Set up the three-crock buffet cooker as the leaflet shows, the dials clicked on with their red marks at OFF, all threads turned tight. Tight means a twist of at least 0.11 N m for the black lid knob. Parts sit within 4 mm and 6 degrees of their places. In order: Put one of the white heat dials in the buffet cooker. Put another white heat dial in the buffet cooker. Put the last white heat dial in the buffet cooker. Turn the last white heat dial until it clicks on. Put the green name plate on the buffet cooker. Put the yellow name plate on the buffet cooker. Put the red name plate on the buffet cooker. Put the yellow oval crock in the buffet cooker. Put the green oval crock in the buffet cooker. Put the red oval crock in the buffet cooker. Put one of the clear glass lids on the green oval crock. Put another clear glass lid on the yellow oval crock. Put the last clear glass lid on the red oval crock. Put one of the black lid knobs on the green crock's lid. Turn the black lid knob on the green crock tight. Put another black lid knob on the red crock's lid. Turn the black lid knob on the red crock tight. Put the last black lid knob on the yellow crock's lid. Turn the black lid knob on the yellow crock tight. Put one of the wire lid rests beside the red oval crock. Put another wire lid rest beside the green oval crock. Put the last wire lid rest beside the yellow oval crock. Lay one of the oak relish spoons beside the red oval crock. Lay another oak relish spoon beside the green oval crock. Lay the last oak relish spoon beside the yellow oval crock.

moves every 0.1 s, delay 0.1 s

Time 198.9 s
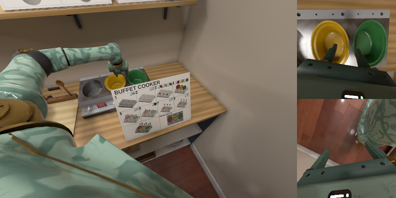C550 R577729200487597478414500551110e596605207 L456614397499593538600499506058e406549327 E530550

L497500498
hold
hold
B500501502
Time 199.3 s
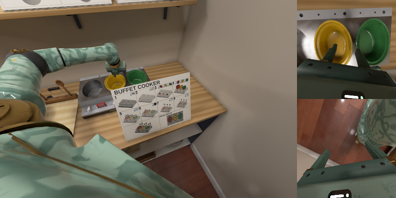C550 R577729199487597478414500551110e596605207 L455614397499593537600499505058e406549326 E530550

B498503512
B495507526
B492511540
B489515553
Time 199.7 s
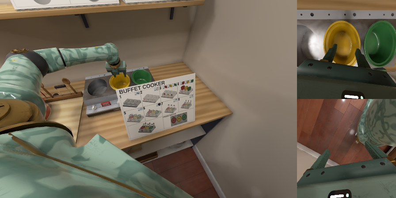C550 R576730199487597478414500551110e595605207 L455614397499593537600500505058e405549326 E530550

L498500500 B487518563
B485519569
B484520574
B484520574
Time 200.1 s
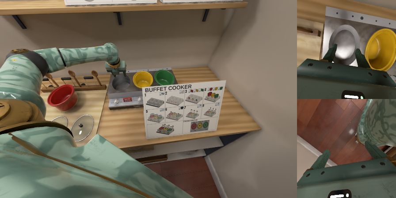C550 R577729199487597478414500551110e596605207 L455614397499593537600499505058e406549326 E530550

B485519571
B487518564
B489516556
B491512543
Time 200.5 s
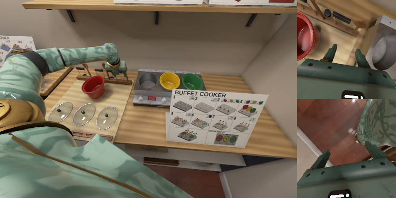C550 R577729199487597478414500551110e596605207 L455614397499593537600499505058e406549326 E530550

B494508529
B497504515
hold
hold
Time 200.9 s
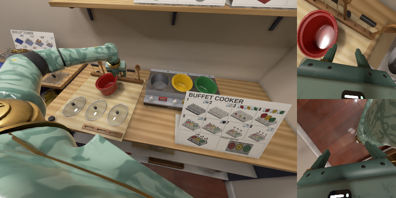C550 R577729199487597478414500551110e596605207 L455614397499593537600499505058e406549326 E530550

hold
hold
L491502501500503500500
L482505503500505500500
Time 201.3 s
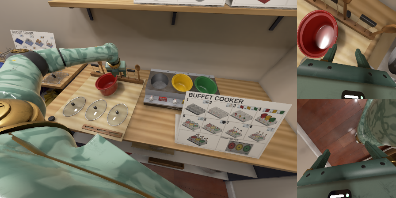C550 R577729199487597478414500551110e596605207 L454615397499593537600499503058e405549326 E530550

L472507505500508500500
L465509506500510500500
L461510506500511500500
L462510506500511500500
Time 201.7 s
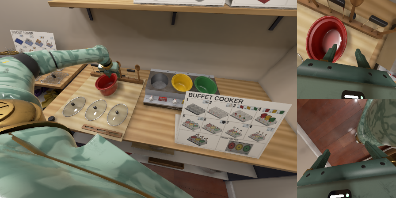C550 R577729199487597478414500551110e596605207 L440619400505593537599499490058e399549321 E530550

L466508506500510501500
L472507505500508501500
L481504503501506500500
L488502501501504500500
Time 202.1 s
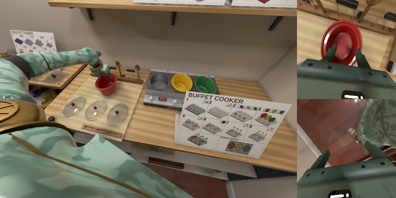C550 R577729199487597478414500551110e596605207 L428622402509593537597500477058e396549319 E530550

L494501500
hold
hold
hold
hold
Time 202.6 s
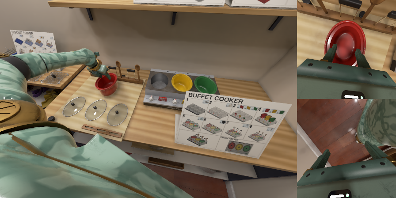C550 R577729199487597478414500551110e596605207 L427622402509593537597500476058e396549318 E530550

L500510500499500499500
L499521501
L500528503500500499500
L500530504
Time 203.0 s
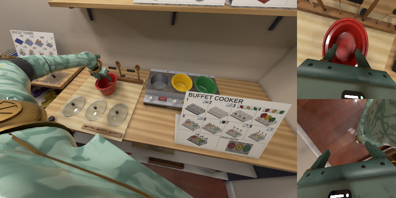C550 R577729199487597478414500551110e596605207 L427630403510593536597499476058e399552320 E530550

L500524503
L500517502
L500508501
hold
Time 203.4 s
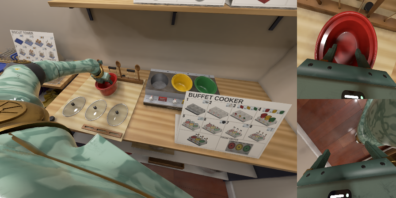C550 R577729199487597478414500551110e596605207 L427638404510593536597498476058e402556322 E530550

L500499500
hold
L500499500500500499523
hold
L500500500500500500500
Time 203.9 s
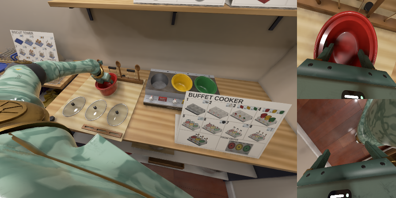C550 R577729199487597478414500551110e596605207 L427638404511593536597498476079e402556322 E530550

hold
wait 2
L500499500500500500519
L500498500
hold
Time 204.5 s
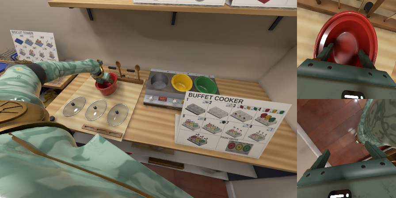C550 R577729199487597478414500551110e596605207 L427638404511593536597498476083e402556322 E530550

L500498500
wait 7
L500497499
L500492499
L500484500
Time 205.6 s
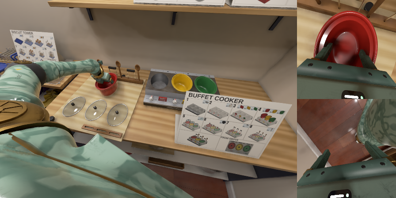C550 R577729199487597478414500551110e596605207 L427637404511593536597498476084e402555321 E530550

L503474499
L508468498
L523468496
L538472494500499500500
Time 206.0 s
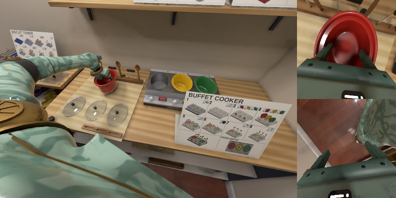C550 R577729199487597478414500551110e596605207 L431626404511593536597498476084e399551320 E530550

L548478493e508493508
L550482493501499500500
L551483492
L550483492
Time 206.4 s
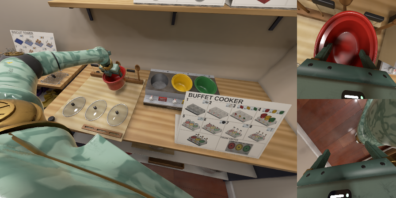C550 R577730199487597478414500551110e595605207 L451619400509593536598499478084e404550324 E530550

L550483492500500500500
L549484492500499500500
L550484491
L551483491
